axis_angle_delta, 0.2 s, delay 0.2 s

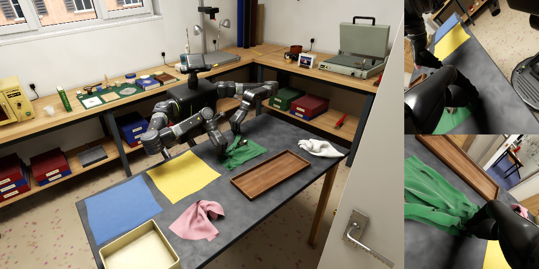R 454 -112 41, 0 0 -100, 100 0 0, 0, tips 14 44 125, 22 51 126, 4 46 125, -13 47 122, -28 49 109. L 340 90 40, -1 0 -100, 0 100 0, 0, tips 12 -51 121, 21 -44 124, 1 -52 126, -12 -47 122, -28 -49 110. Base. Camera 1252 -754 823, -70 46 -54, 59 80 -8

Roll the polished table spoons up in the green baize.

right position: -1.1 0.0 1.5; rotation: 0.67 -0.14 -0.73 0.1; thumb: 0.6 3.8 -1.9; index: -0.4 -2.3 -1.1; middle: 0.1 -0.9 -0.5; ring: 0.0 0.0 0.0; little: 0.0 0.0 0.0
left position: 0.0 0.0 0.0; thumb: 0.7 -2.5 -1.4; index: -0.3 1.6 -0.8; middle: 0.3 1.2 -0.6; ring: 0.0 0.0 0.0; little: 0.0 -0.1 -0.1
base: 0.0 0.0 0.0
